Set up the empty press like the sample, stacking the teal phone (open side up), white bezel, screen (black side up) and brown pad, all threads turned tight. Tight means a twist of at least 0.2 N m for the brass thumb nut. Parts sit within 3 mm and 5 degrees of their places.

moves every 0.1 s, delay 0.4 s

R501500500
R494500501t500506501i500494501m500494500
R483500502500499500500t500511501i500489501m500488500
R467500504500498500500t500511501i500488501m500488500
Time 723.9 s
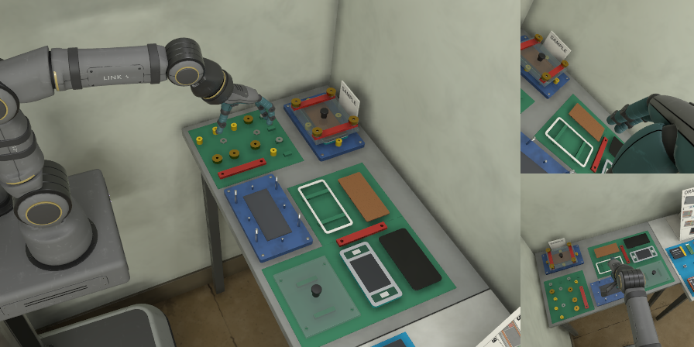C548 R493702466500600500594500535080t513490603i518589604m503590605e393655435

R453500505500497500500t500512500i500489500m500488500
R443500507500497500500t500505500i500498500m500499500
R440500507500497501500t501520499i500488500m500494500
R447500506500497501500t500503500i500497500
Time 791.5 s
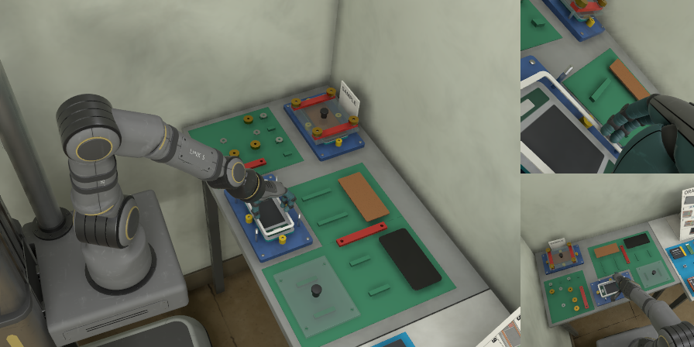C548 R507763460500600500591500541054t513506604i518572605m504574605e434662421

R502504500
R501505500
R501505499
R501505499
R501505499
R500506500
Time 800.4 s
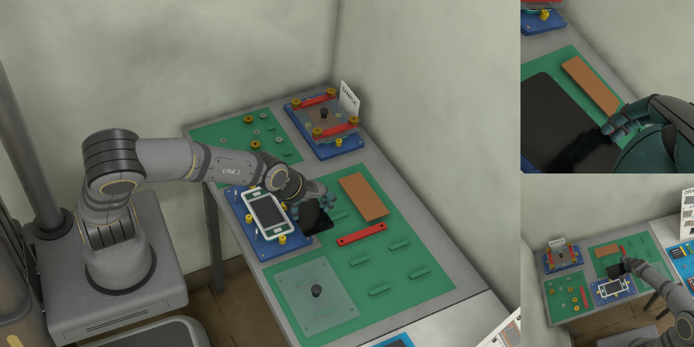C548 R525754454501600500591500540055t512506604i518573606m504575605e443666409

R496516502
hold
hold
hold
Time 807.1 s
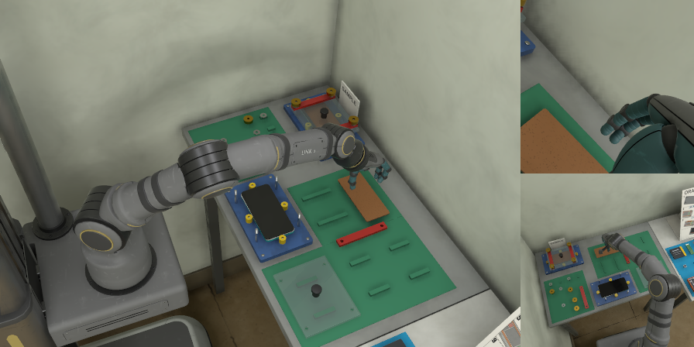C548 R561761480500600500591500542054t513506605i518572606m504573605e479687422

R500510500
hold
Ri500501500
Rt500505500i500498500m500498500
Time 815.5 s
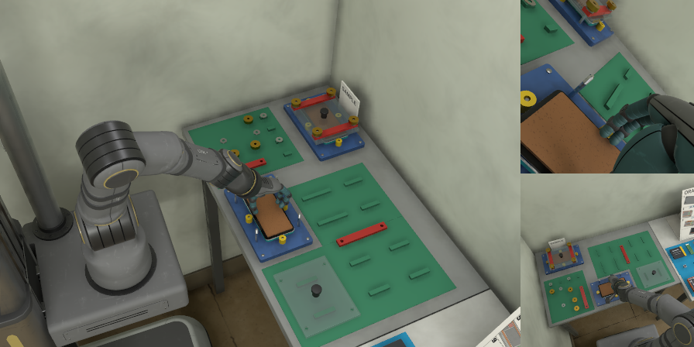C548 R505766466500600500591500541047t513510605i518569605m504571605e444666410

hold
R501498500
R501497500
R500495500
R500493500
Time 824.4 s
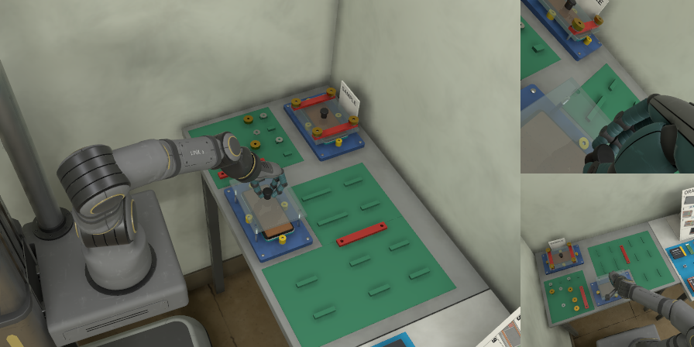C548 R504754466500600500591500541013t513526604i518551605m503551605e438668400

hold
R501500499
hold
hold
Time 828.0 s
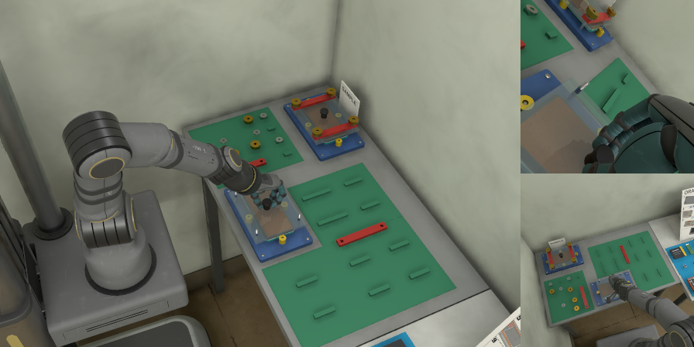C548 R504763466500600500590500544015t513524605i518551606m504552605e438664413

R493482515500485500500t500497500
R490488524500478500500
R487497531500471500500
R486503533500467500500
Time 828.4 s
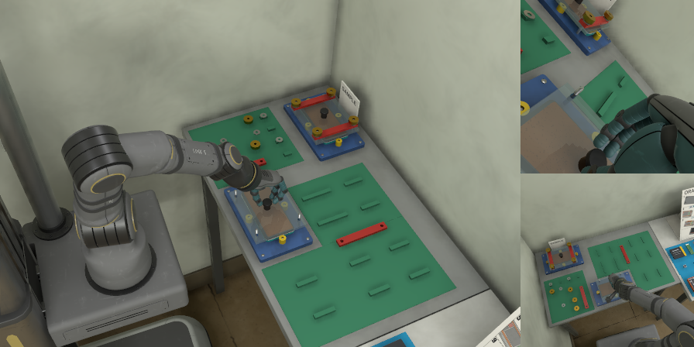C548 R504760466500600500590500544022t513521605i518555606m504556605e439666406

R486507533501464500500
R486508533500462500500
R486509533500460500500
R486509533500460500500
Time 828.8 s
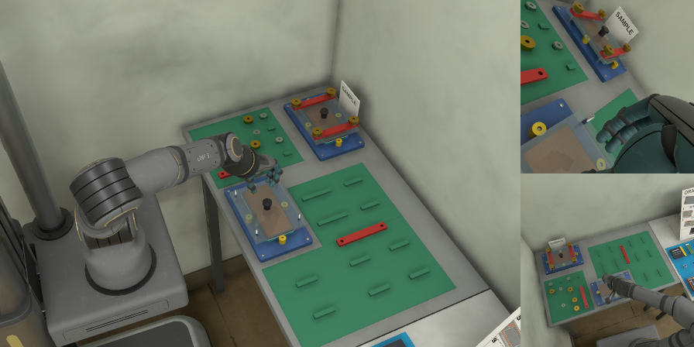C548 R501755473500600500577500564030t513518605i518561606m504560606e445672396

R486508532500460501500
R487508530500462500500
R488507527500463500500e540546518
R490506523501466500500
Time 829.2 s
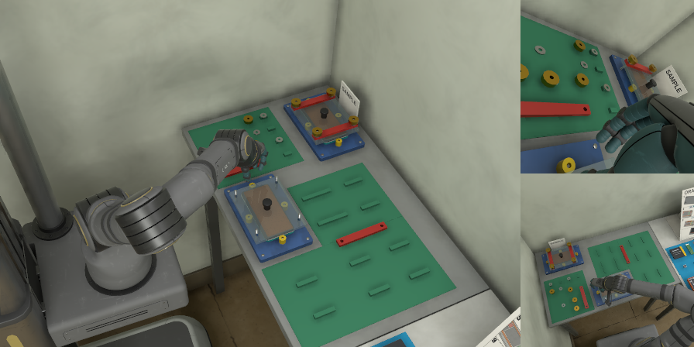C548 R496757485501600500540500592030t513518605i518561606m504560606e462684391

R493504517501469500500
R495503512500474500500
R497501506500483500500
hold
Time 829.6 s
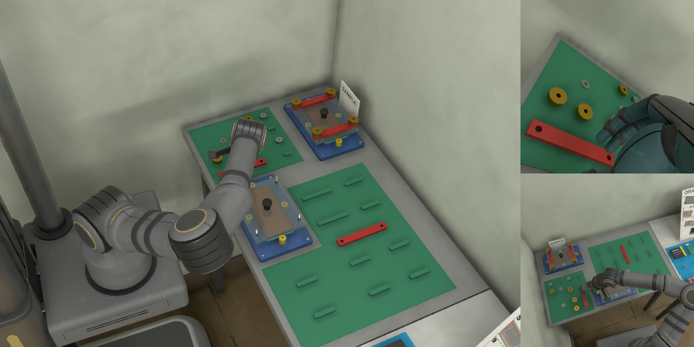C548 R491761496500600500492500600030t513518605i518561606m504560606e479701395

R500499500
hold
hold
R502506501
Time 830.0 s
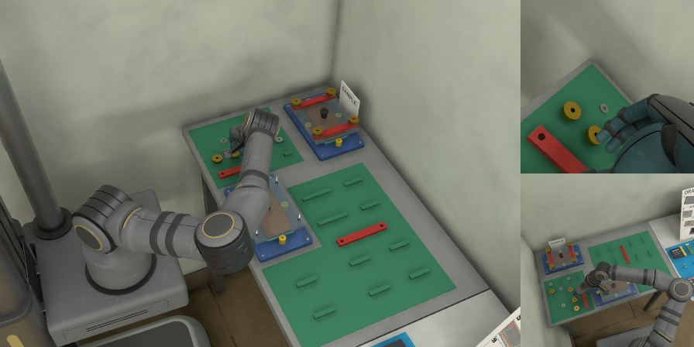C548 R488762502500600500460500592030t513518605i518561606m504560606e486711402

R502514501501500500500
R503522501
R502526501502501501500
R502524501e502512499
R501518500e502511500
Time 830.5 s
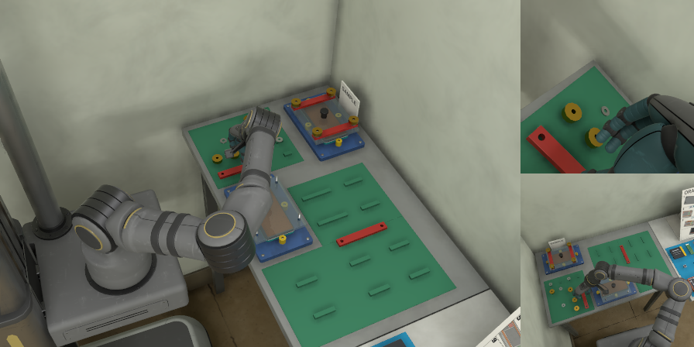C548 R488762502500600500459500591030t513518605i518561606m504560606e486711402

R500509500
hold
hold
hold
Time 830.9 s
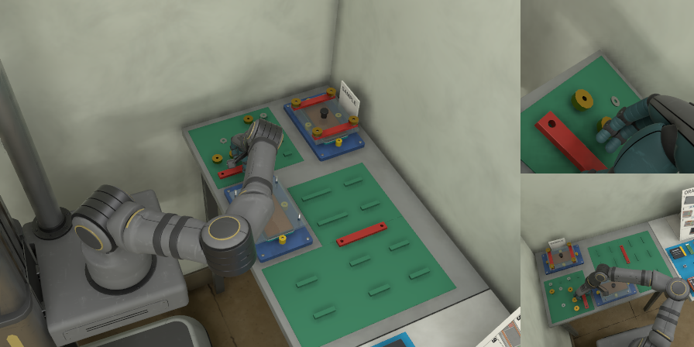C548 R489771502499600502459498591030t513518605i518561606m504560606e487715403

Rt500508500i499494500m500494500
hold
Ri500494500m500494500
Rt500509499i500494500m500494500
Rt500510499i500494500m500494500
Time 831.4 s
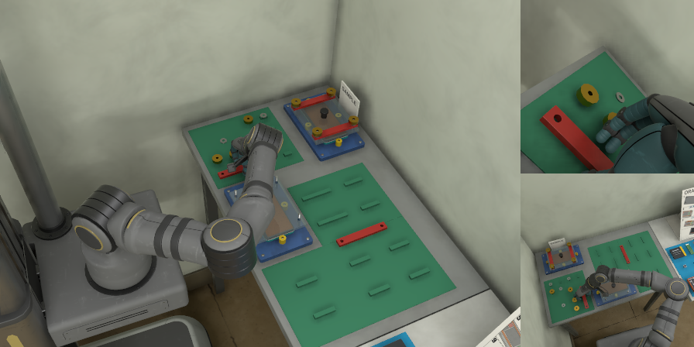C548 R489773502499600502459498591030t513518605i518561606m504560606e488717403

Ri500494500m500494500
Rt500509499i500493499m500494499
Rt500507498i500497499m500498499
R500502500t501512497i500495498m500497498
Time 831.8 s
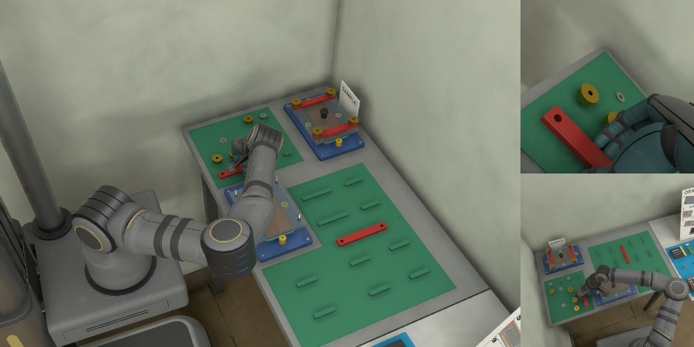C548 R489773502499600502459498591021t513520606i518554606m504554606e488716403

Rt501518495i499492497m500496498
R500496500t502519494m500495497
R500487500i499491497
R502472497i500490496m500494497
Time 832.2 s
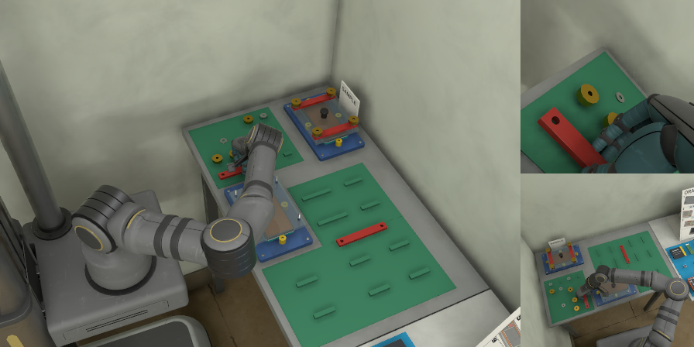C548 R489773502499600502459498591014t513522606i518549606m504549606e488716403

R504457491t501517495
R509456478e489490482
R516467462e484498470
R522482448499500500500e481506464
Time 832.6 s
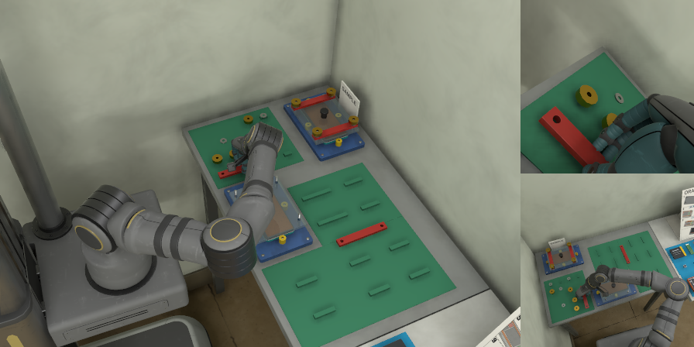C548 R489771502499600502459498591013t513524605i517550606m503550605e487716402

R525493441e478509463
R525499439e477510466
R526501439499499500500e476511468
R526501440e477509473
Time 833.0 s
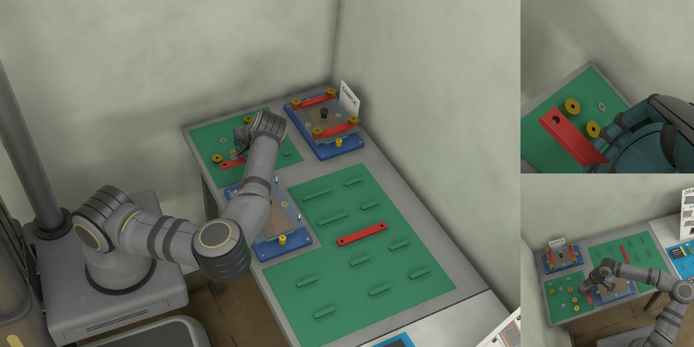C548 R492758496499600502459498591013t513524605i518550605m503550605e484712397

R525501441e479510477
R521501449499500500500e483507483
R517501460e487504488
R511501474e493502494
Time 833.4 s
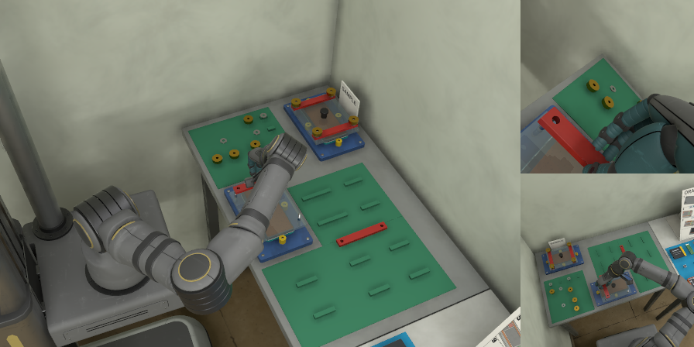C548 R501756474499600502459498591013t513524605i518550605m503550605e476716383

R506501487e496500497
R502500496499500500500e499500499
Re501499501
hold
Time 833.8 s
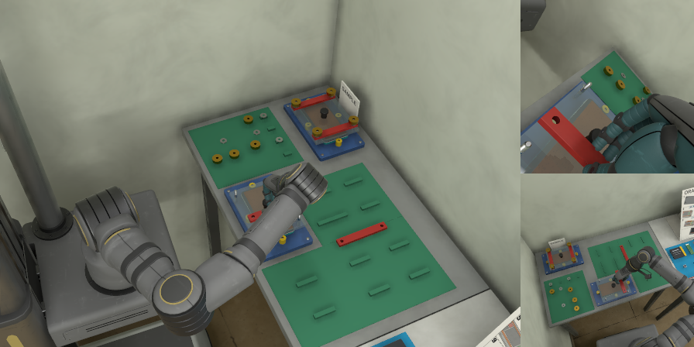C548 R509756456500600501459498591013t513524605i518550605m503550605e469719376

hold
R500501501497500499500
R500502501493500497500
R499503501492499496500
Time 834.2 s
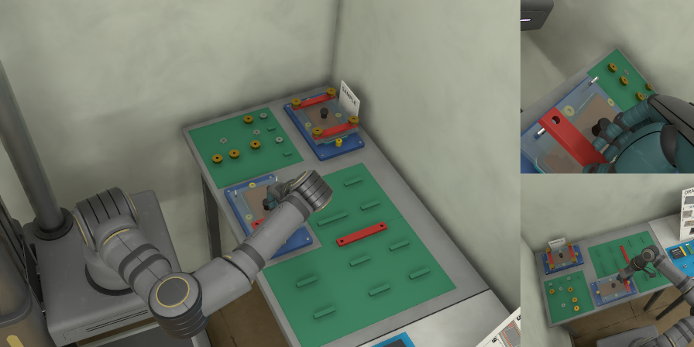C548 R510756452500600501459499591013t513524605i518550605m503550605e468719376

R499504501
R500505500
R501506500
R500506500
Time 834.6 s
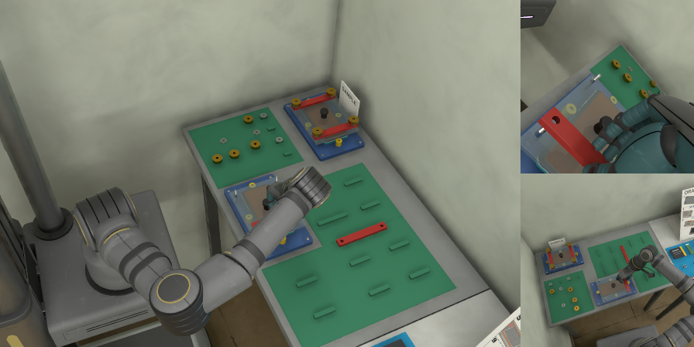C548 R510757452502600496459505591013t513524605i518550605m503550605e468718376

R500506500
R500505500
hold
hold
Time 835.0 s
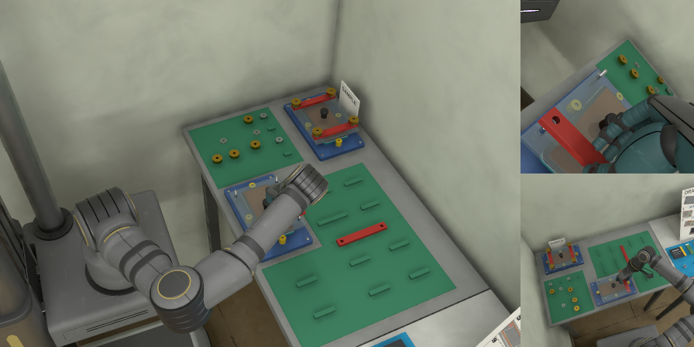C548 R510759452503600493458508591013t513524605i518550605m503550605e469716377

hold
hold
hold
hold
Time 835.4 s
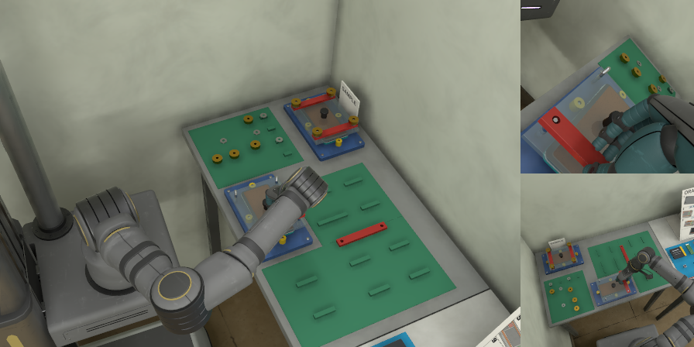C548 R510760452503600493458508591013t513524605i518550605m503550605e469717377

R500500501
R499501501
R499502501
R500504500
R500505501
R500505501
R500505500
R500505500
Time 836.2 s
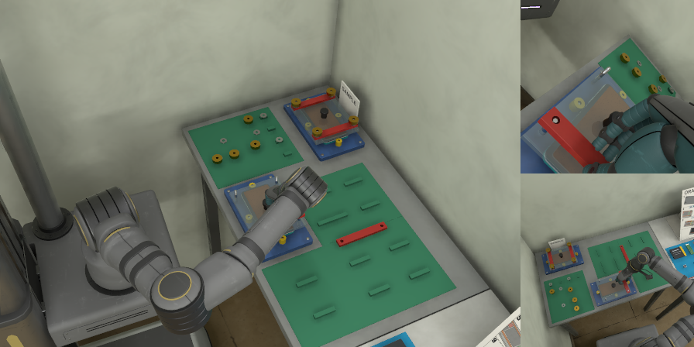C548 R510761453503600493458508591013t513524605i518549605m503550605e469717377

R500505499
R501503499
hold
R501500500
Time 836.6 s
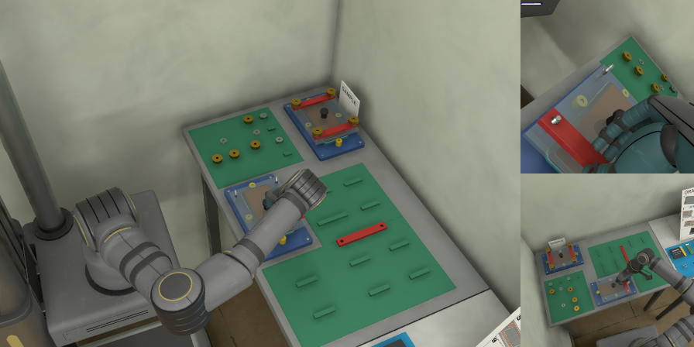C548 R510763453504600493458508591013t513524605i518549605m503549605e469717377

hold
hold
Rt501509498i499495498m501497499
R500499500t500501500i500499500m500499500
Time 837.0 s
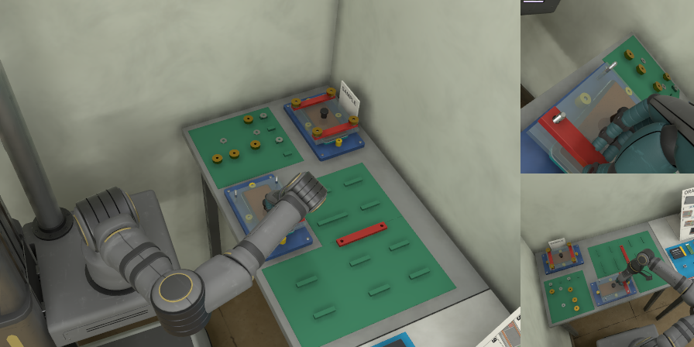C548 R510764452503600493458508591013t513524605i518549605m503550605e469718376

R500498500t500499500i500501500m500501500
R500497500t500499500i500502500m499502500
R500496500t500498500i500502500m500502500e501504500
R501494500t500498500i500503500m500503500e501503500
R501491500t500493499i500509500m500509500e500499500
R501489500t500496499
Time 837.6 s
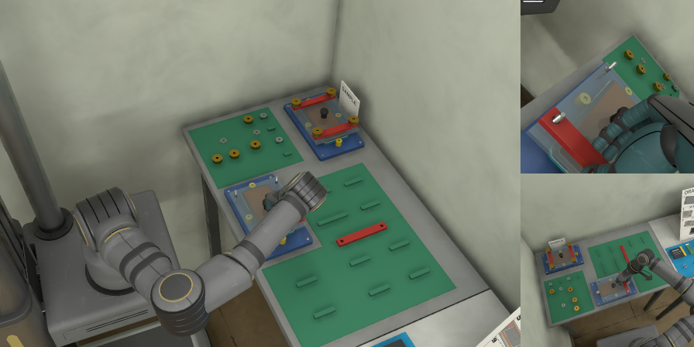C548 R510764452503600493458508591015t512522606i518550606m503550606e469718376

R503488500m500506500
R507488500500502500500
R512490500501508500500t500501500
R516492500501516500500
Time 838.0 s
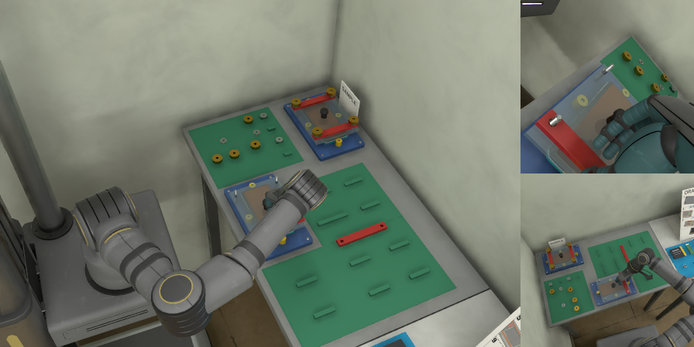C548 R510762452503600493458508591022t512520605i518554606m503554606e469718376

R519494500501523500500
R522497499500528500500
R523499499501531500500e493491497
R523500499501533500500e492490497
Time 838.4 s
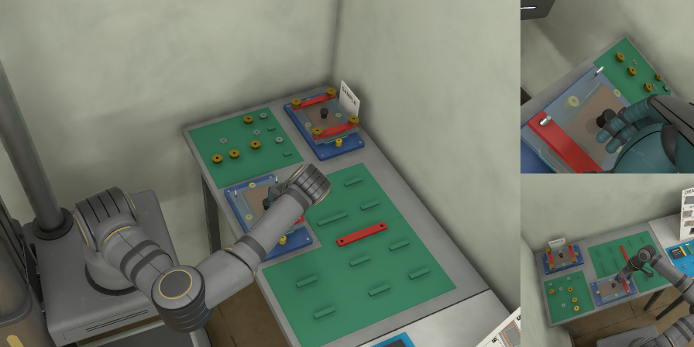C548 R512758452503600493461508592030t512517605i518560606m503560606e469716377

R522501500501535500500e491488497
R522501500501537500500e490479500
R522502500501538499500e490474503
R522502499501539499500e490468507
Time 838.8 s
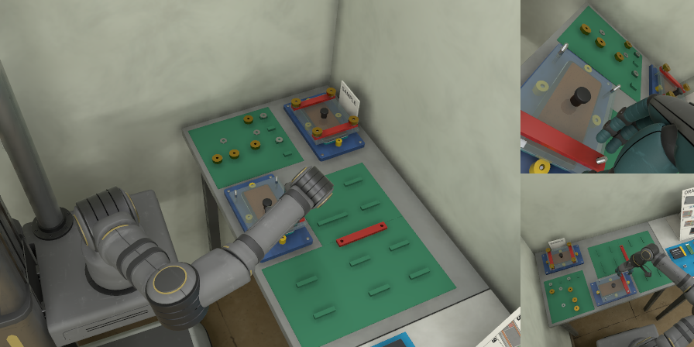C548 R519756452501600493492507599030t512518605i518561606m503560606e467713376

R522502499501540499500e492463513
R522501499501542499500e494458521
R522501500501542499500
R522501500501543499500
